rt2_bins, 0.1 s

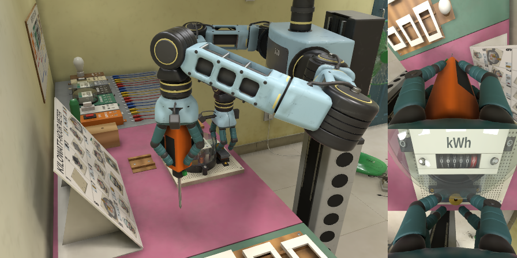R 275 14 64, 0 0 -100, 27 -96 0, 18, tips 19 -13 129, 19 21 131, -19 20 131, -19 -20 131. L 434 389 260, 0 0 -100, 100 -9 0, 19, tips 19 17 130, 19 -18 130, -19 -17 130, -19 17 130. Base. Camera 446 973 612, -7 -89 -45, -100 8 -1

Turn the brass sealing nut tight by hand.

0 124 128 128 128 128 128 207 128 125 129 128 128 128 128 128 128 128 128 128 128 128 128 128 128 128 245 128 128 128 128 128 128 128 128 128 128 128 128 128 128 128
